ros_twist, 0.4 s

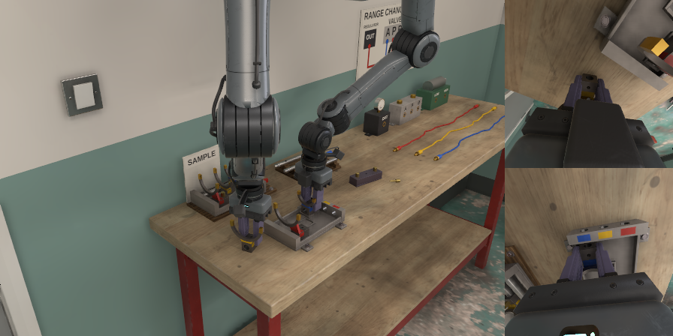R 177 -96 37, 6 -5 -100, -100 -1 -6, 28. L 186 128 26, 0 0 -100, -93 -36 0, 28. Base. Camera -528 760 692, 67 -60 -44, -68 -73 -3

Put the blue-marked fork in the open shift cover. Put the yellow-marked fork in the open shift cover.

right_twist: {linear: {x: 0.008, y: -0.011, z: -0.007}, angular: {x: 0.09, y: 0.13, z: -0.01}}
right_gripper: {position: 0.000}
left_twist: {linear: {x: 0.000, y: 0.000, z: 0.000}, angular: {x: 0.00, y: 0.00, z: 0.00}}
left_gripper: {position: 0.000}
cmd_vel: {linear: {x: 0.000, y: 0.000}, angular: {z: 0.000}}
